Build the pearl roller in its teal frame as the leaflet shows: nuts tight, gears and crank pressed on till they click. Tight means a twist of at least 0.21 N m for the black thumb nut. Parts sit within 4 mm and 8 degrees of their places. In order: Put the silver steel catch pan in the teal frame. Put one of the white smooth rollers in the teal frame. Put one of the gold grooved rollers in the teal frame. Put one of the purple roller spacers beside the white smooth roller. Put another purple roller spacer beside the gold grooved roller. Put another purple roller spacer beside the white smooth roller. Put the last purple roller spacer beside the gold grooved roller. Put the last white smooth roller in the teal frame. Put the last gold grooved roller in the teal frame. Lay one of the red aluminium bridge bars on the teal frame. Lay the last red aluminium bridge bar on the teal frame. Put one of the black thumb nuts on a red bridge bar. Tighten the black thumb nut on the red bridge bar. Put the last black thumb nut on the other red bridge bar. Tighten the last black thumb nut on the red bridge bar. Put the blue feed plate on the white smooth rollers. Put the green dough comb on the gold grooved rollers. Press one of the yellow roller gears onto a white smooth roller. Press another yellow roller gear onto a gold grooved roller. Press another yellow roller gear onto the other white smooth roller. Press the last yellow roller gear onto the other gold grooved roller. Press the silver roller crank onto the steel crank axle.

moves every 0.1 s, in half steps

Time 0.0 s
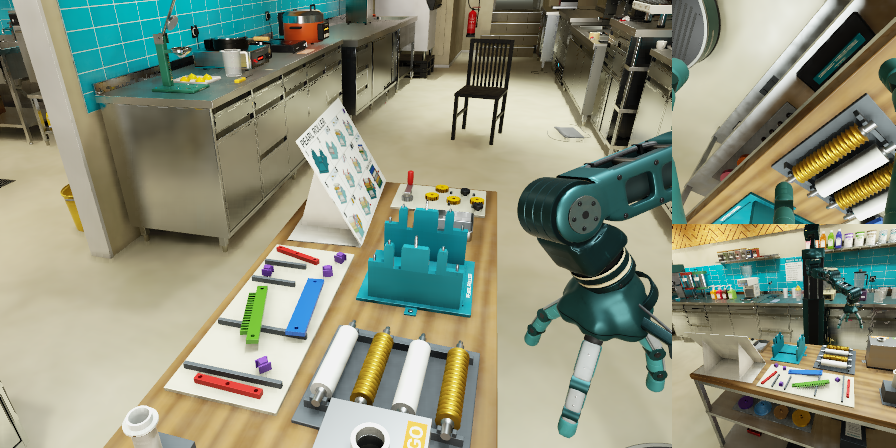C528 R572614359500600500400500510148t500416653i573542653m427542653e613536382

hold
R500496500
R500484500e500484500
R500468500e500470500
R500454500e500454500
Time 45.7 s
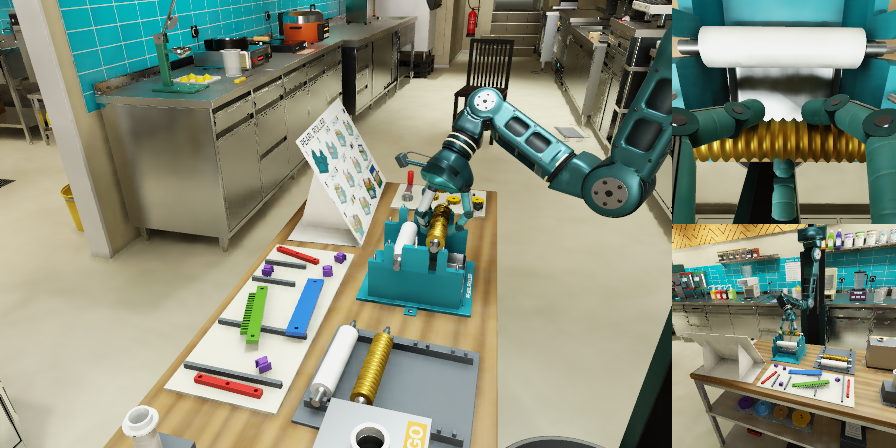C528 R545615465484599505571508570039t500475650i521512650m471517653e612581430

R502504499
R502506499
R500508500
R500510500
R500510500
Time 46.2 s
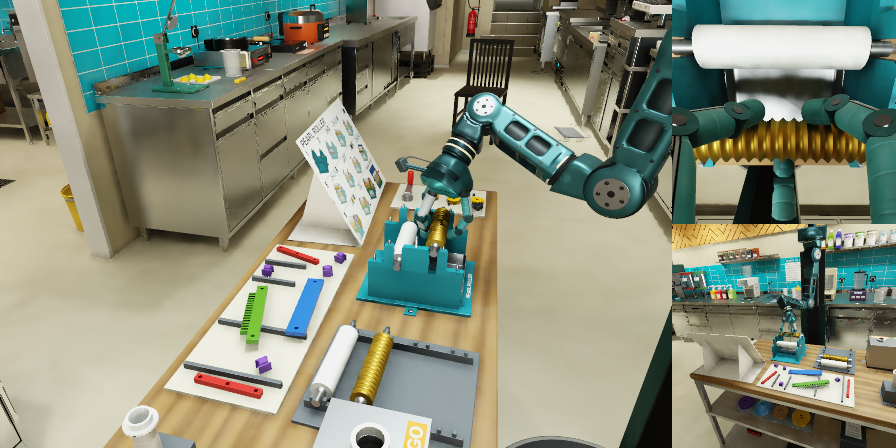C528 R545618465484599505571508569039t500475650i521512650m471517653e612581430

R502508499
R502508499
R501508498
R499510498
R500510500
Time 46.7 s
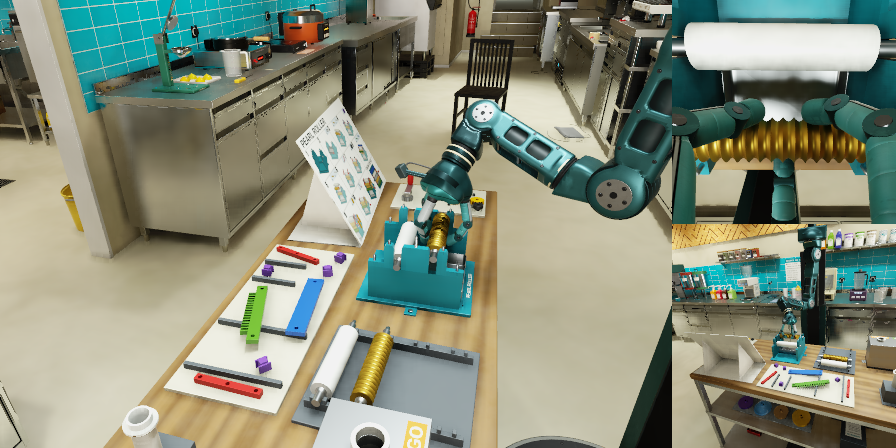C528 R545621465484599505571508569039t500475650i521512650m471517653e613581429

R500508500
R502508499
R502508499
R502508499
R500508500
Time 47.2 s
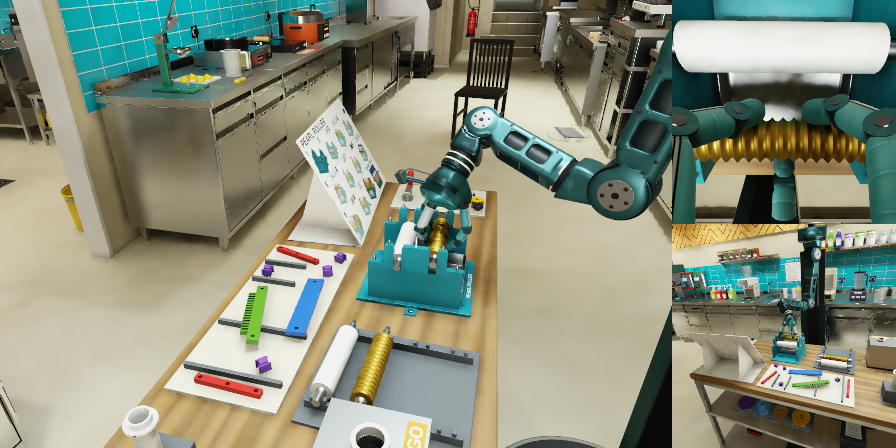C528 R545624465484599505571508569039t500475650i521512650m471517653e613581429

R500510500
R500510500
R502508499
R502508499
R500508500
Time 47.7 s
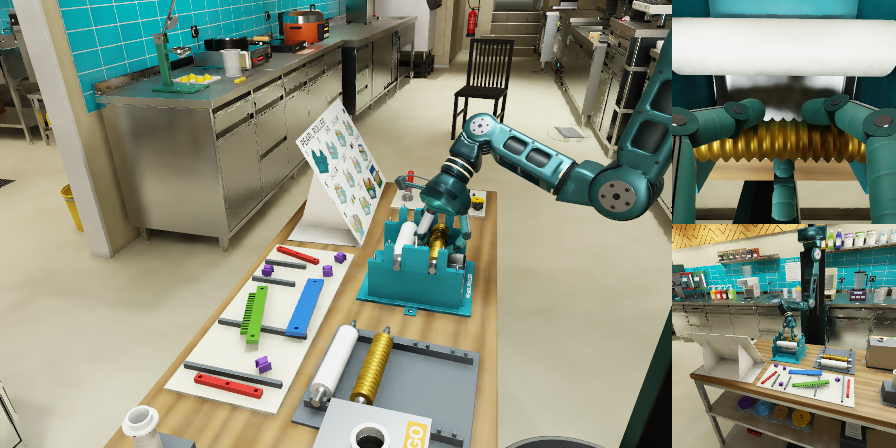C528 R545627465484599505571508570039t500475650i521512650m471517653e614581428

R500506500
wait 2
R500502500t500504499i492495497m517490493
Rt500497501i500500499m509495497
Rt500489502i509505502m500500499
Rt500487503i512507503m496502500
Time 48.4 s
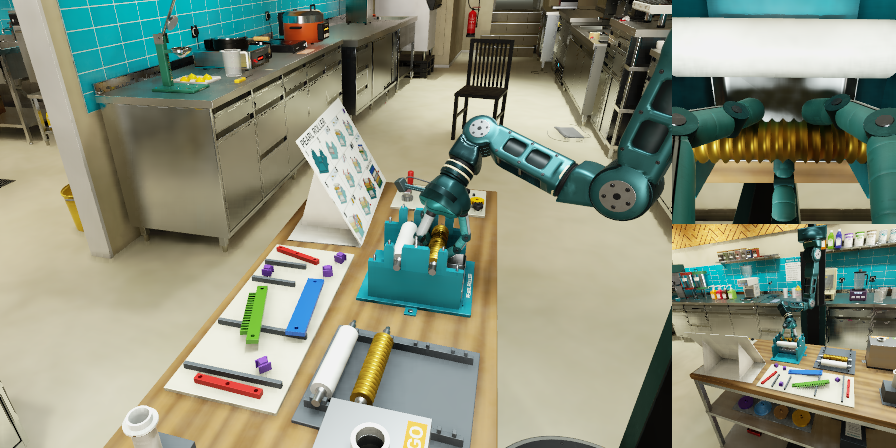C528 R545628465484599505572508569040t500474650i521512649m470517653e614581428

Rt500488502i513508503
R500500500t500494501i508505502m496502500
Rt500499500i503502500m498501500
hold
R502492499i499499500
